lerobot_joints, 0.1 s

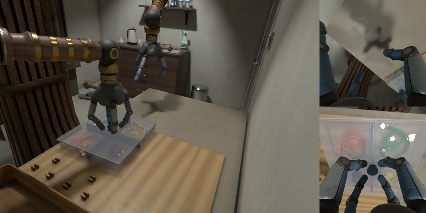R joints 46 58 -112 109 51 -84 24, 525 -104 77, 1 -1 -100, 66 75 -1, 52, tips 0 -35 179, 36 0 179, 0 36 179, -36 0 179. L joints 63 84 -122 127 65 -69 -108, 480 276 176, 0 -1 -100, 100 3 0, 90, tips 0 55 179, 146 0 157, 0 -55 179, -143 0 160. Torso joints 512. Base. Camera 950 -590 483, -37 81 -45, 89 45 7
{"right_j1.pos": 45.7, "right_j2.pos": 57.6, "right_j3.pos": -112.1, "right_j4.pos": 109.3, "right_j5.pos": 51.2, "right_j6.pos": -83.5, "right_j7.pos": 23.7, "right_grip.pos": 26, "right_thumb_x.pos": 0.0, "right_thumb_y.pos": -35.2, "right_thumb_z.pos": 178.5, "right_index_x.pos": 35.6, "right_index_y.pos": -0.4, "right_index_z.pos": 178.7, "right_middle_x.pos": 0.3, "right_middle_y.pos": 36.2, "right_middle_z.pos": 178.7, "right_ring_x.pos": -36.0, "right_ring_y.pos": 0.0, "right_ring_z.pos": 179.1, "left_j1.pos": 63.4, "left_j2.pos": 84.2, "left_j3.pos": -121.5, "left_j4.pos": 127.0, "left_j5.pos": 65.1, "left_j6.pos": -68.9, "left_j7.pos": -108.2, "left_grip.pos": 46, "left_thumb_x.pos": 0.0, "left_thumb_y.pos": 54.6, "left_thumb_z.pos": 178.6, "left_index_x.pos": 145.9, "left_index_y.pos": -0.3, "left_index_z.pos": 157.4, "left_middle_x.pos": -0.1, "left_middle_y.pos": -54.7, "left_middle_z.pos": 178.7, "left_ring_x.pos": -143.5, "left_ring_y.pos": 0.1, "left_ring_z.pos": 159.9, "t1.pos": 512.2, "forward.pos": 0.0, "left.pos": 0.0, "turn_left.pos": 0.0}

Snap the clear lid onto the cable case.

{"right_j1.pos": 46.5, "right_j2.pos": 59.2, "right_j3.pos": -110.1, "right_j4.pos": 112.8, "right_j5.pos": 53.1, "right_j6.pos": -86.3, "right_j7.pos": 24.4, "right_grip.pos": 27, "right_thumb_x.pos": 0.0, "right_thumb_y.pos": -35.7, "right_thumb_z.pos": 178.5, "right_index_x.pos": 36.2, "right_index_y.pos": -0.4, "right_index_z.pos": 178.6, "right_middle_x.pos": 0.1, "right_middle_y.pos": 36.0, "right_middle_z.pos": 178.8, "right_ring_x.pos": -36.2, "right_ring_y.pos": 0.0, "right_ring_z.pos": 178.7, "left_j1.pos": 63.4, "left_j2.pos": 84.2, "left_j3.pos": -121.5, "left_j4.pos": 127.1, "left_j5.pos": 65.1, "left_j6.pos": -68.9, "left_j7.pos": -108.1, "left_grip.pos": 46, "left_thumb_x.pos": 0.0, "left_thumb_y.pos": 54.7, "left_thumb_z.pos": 178.6, "left_index_x.pos": 145.9, "left_index_y.pos": -0.3, "left_index_z.pos": 157.3, "left_middle_x.pos": -0.1, "left_middle_y.pos": -54.8, "left_middle_z.pos": 178.4, "left_ring_x.pos": -146.8, "left_ring_y.pos": 0.1, "left_ring_z.pos": 156.7, "t1.pos": 512.3, "forward.pos": 0.0, "left.pos": 0.0, "turn_left.pos": 0.0}
